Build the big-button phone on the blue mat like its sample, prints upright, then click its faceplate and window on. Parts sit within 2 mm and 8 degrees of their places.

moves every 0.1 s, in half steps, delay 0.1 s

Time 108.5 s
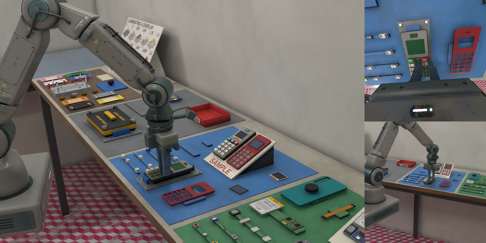C522 R478653540500600500545500411018e412540555

R496448526
R495442551
R491458577
R487488592500500500503
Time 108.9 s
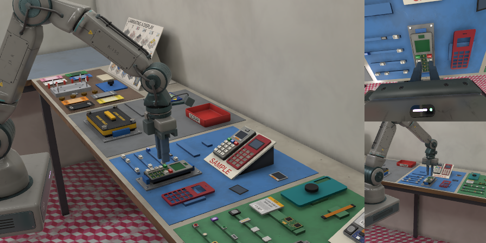C522 R478643545500600500545500411018e405537556

R488522584
R492542564
R495550538
R498548517
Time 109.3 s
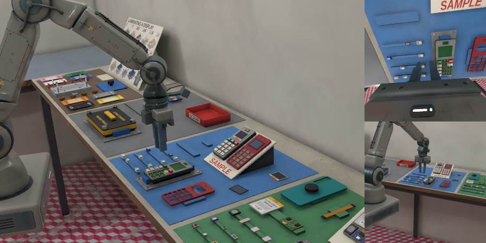C522 R476646563500600499545499411021e404537562

R499536504
R500524500
hold
R500502498
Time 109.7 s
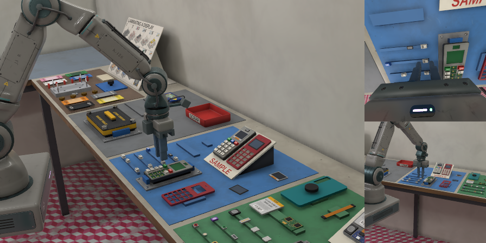C522 R475654565500600500545500411021e408539564

hold
R500500500
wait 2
R500508500
R500514498
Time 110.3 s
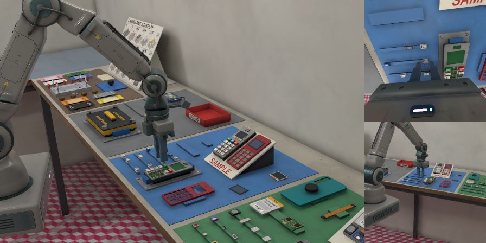C522 R475654565500600500545500411021e408539564

R500514498
R500510500
hold
hold
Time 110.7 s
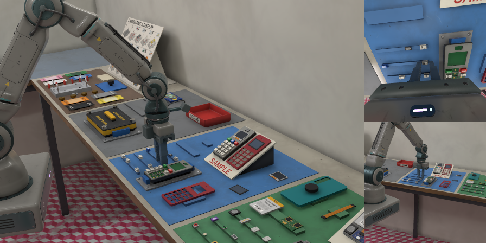C522 R475657565500600500545500411021e410540564

R500500500500500500490
hold
hold
hold
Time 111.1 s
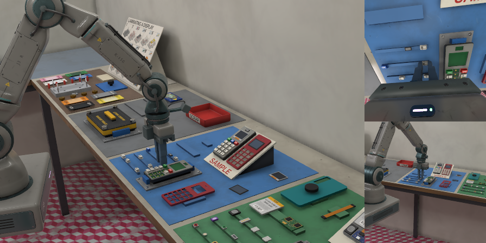C522 R475657565500600500545500411013e410540564

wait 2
R499482496
R499464488
R500456459
R502462429
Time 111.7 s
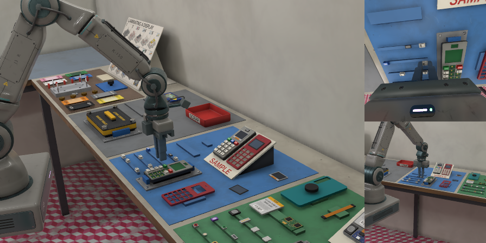C522 R475652563500600500545500411013e408539563

R502478413
R500494413
R500506428
R500514444
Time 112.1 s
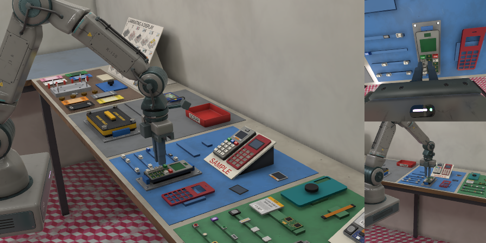C522 R475648545500600500545500411013e406537556

R502516467
R500516484
hold
R500504500
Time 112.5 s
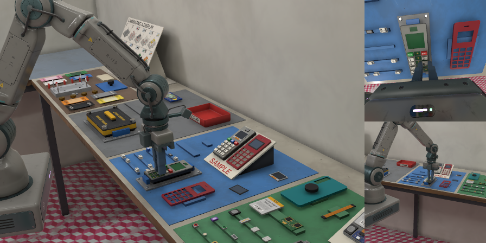C522 R475652538500600500545500411013e409538553

hold
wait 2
R500502500
R500504500
R500508500
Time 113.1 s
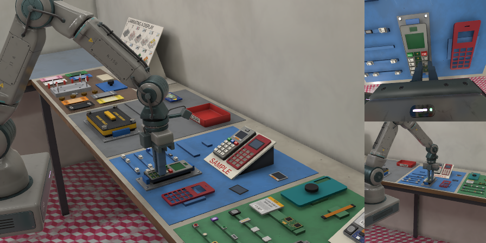C522 R476652539500600500545500411013e409538553

R500508500
hold
hold
R500502500500500500505
